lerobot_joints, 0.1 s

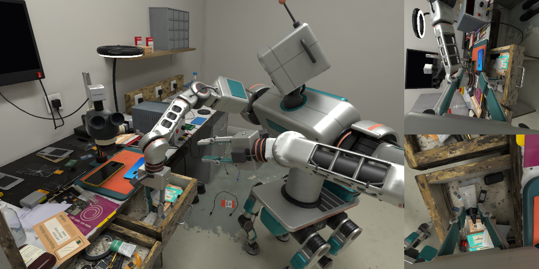R joints 141 -2 -126 56 -79 80 159, 777 -23 46, 5 4 -100, 71 -71 1, 33. L joints 154 57 -108 133 -117 22 -55, 615 51 304, 46 -82 -34, -17 30 -94, 44. Torso joints 77. Camera 894 608 654, -39 -82 -43, -91 41 3
{"right_j1.pos": 141.1, "right_j2.pos": -1.7, "right_j3.pos": -125.6, "right_j4.pos": 56.0, "right_j5.pos": -78.5, "right_j6.pos": 80.1, "right_j7.pos": 159.0, "right_grip.pos": 23, "left_j1.pos": 154.5, "left_j2.pos": 57.0, "left_j3.pos": -107.9, "left_j4.pos": 133.1, "left_j5.pos": -117.3, "left_j6.pos": 21.9, "left_j7.pos": -55.1, "left_grip.pos": 30, "t1.pos": 76.8}

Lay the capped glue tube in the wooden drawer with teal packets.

{"right_j1.pos": 140.4, "right_j2.pos": -2.0, "right_j3.pos": -125.8, "right_j4.pos": 55.5, "right_j5.pos": -78.7, "right_j6.pos": 79.6, "right_j7.pos": 159.2, "right_grip.pos": 21, "left_j1.pos": 154.5, "left_j2.pos": 57.0, "left_j3.pos": -107.9, "left_j4.pos": 133.1, "left_j5.pos": -117.3, "left_j6.pos": 21.9, "left_j7.pos": -55.1, "left_grip.pos": 30, "t1.pos": 76.7}
